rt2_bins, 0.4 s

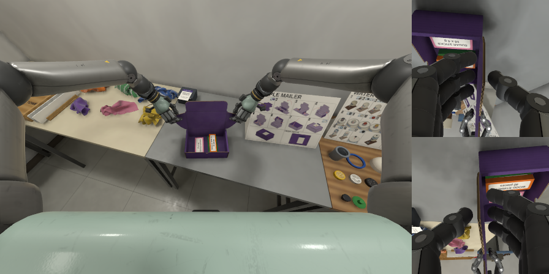R 629 -152 1004, -2 49 -87, -100 -2 1, 17, tips 0 -19 145, 23 16 147, 0 16 147, -23 16 147. L 620 156 1006, 1 -50 -87, 100 1 0, 14, tips 0 18 144, 23 -14 147, 0 -14 146, -23 -14 146. Base. Head 0 56. Camera 128 0 1552, 56 0 -83, 0 -100 0

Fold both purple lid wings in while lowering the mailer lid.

0 128 128 128 128 128 128 249 128 132 128 128 124 128 128 124 128 128 124 128 128 128 128 128 128 128 252 128 125 128 128 132 128 128 132 128 128 133 128 128 128 128 128 128
